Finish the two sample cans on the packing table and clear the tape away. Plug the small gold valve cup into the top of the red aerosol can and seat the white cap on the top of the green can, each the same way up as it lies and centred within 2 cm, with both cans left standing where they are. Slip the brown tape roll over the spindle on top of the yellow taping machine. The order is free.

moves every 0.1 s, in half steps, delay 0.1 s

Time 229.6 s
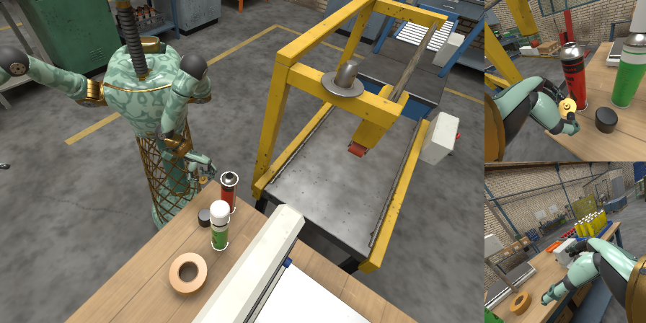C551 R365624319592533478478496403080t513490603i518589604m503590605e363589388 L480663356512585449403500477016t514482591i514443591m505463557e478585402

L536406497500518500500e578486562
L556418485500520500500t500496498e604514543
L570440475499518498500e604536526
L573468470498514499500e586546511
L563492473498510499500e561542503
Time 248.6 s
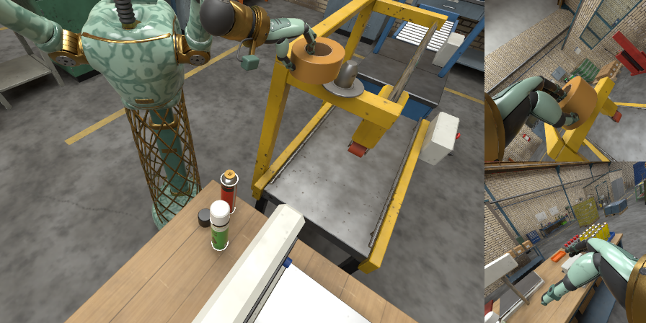C551 R365585319592533478477496403080t513490603i518589604m503590605e363550388 L538564366552583521423556469024t513480604i517444605m504442605e486545407

L560502538499500498500
L555500535
L550498532
L547498531501500498500
L543498530
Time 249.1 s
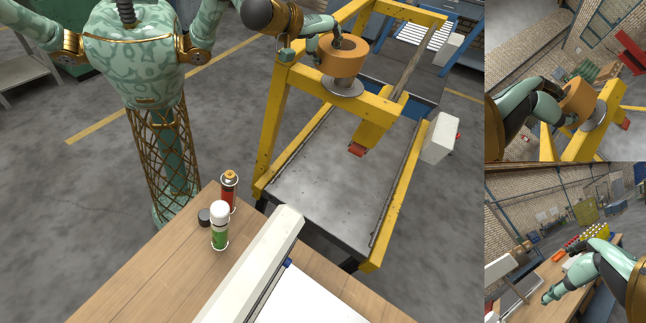C551 R366585319592533478478496403080t513490603i518589604m503590605e363550388 L554564375552583521423556469024t513480604i517444605m504442605e494546413

L541502529
L533510524500500500500
L526518520499500502500
L514528513497500505500
L504532507497500505500
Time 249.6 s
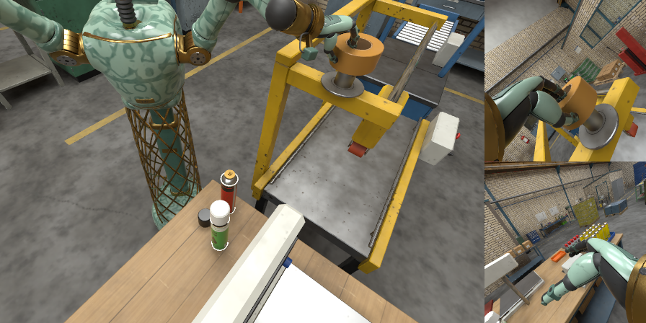C551 R366584319592533477477496403080t513490603i518589604m503590605e363550388 L564568380551583521423555469024t513480604i517444605m504442605e499547416

L499532504497500505500
L497528503497500505500
L497526503497500505500
L497522503499500504500
L495518503499500504500
